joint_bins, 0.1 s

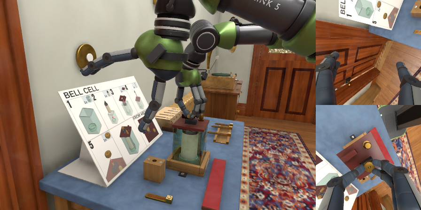R joints -38 33 55 -24 -70 -124, 566 132 187, -17 4 -98, -96 22 18, 15, tips 0 -16 144, 12 17 146, -12 15 146. L joints 24 8 106 0 -109 0, 563 435 291, 65 29 -71, -64 -29 -71, 126, tips 0 75 145, 12 -74 147, -12 -74 147. Torso joints 816. Base. Camera 273 690 378, 58 -77 -26, -79 -61 1

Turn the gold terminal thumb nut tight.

128 132 120 125 111 166 0 128 130 127 128 126 127 128 126 127 128 128 128 128 128 128 255 128 128 128 128 128 128 128 128 128 128 128 128 128
